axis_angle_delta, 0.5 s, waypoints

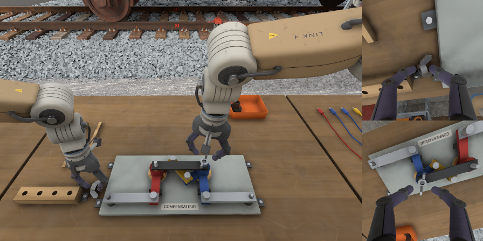R 385 -69 121, 1 2 -100, 33 94 2, 38, tips 0 -28 146, 0 27 146. L 339 281 5, -17 3 -99, -17 -99 0, 27, tips 0 22 146, 0 -22 146. Base. Head 0 45. Camera 102 2 541, 71 0 -71, 0 -100 0

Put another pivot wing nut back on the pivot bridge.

right position: 0.0 0.0 -0.1; rotation: -0.90 0.43 0.02 0.1; gripper: 3.8; thumb: 0.0 -0.1 0.0; index: 0.0 0.0 0.0
left position: 0.0 0.0 0.0; rotation: -0.46 -0.77 0.44 0.2; gripper: 1.7; thumb: 0.0 -0.7 0.0; index: 0.0 0.5 0.0
base: 0.0 0.0 0.0
